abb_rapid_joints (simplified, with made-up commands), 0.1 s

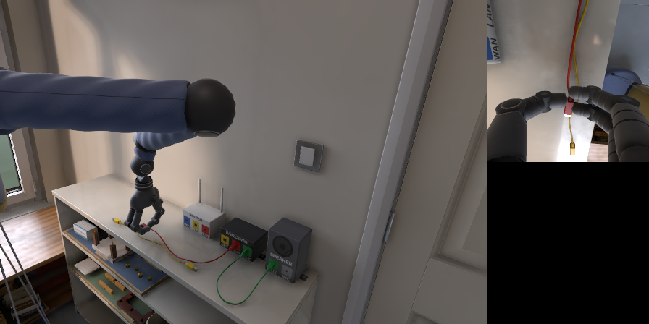R joints 94 46 -119 130 -65 -15 -19, 539 -216 34, 3 4 -100, -99 -14 -3, 3, tips 0 -12 158, 15 10 157, -15 17 160. Torso joints 741. Camera 112 -1080 652, 69 64 -34, 69 -72 6
MoveAbsJ [94.4,46.2,-119.4,129.8,-65.0,-15.5,-18.6], v10, fine, tool0;
g_MoveTo 3.4;
Set_thumb [0.0,-12.1,157.5];
Set_index [15.2,10.5,157.2];
Set_middle [-15.2,17.3,159.7];
Set_torso [740.8];

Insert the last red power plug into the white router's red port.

MoveAbsJ [98.2,48.4,-118.3,131.6,-67.2,-12.6,-14.1], v300, fine, tool0;
g_MoveTo 0.0;
Set_thumb [0.0,3.9,146.5];
Set_index [15.2,0.5,152.2];
Set_middle [-15.2,-0.7,151.7];
Set_torso [746.2];
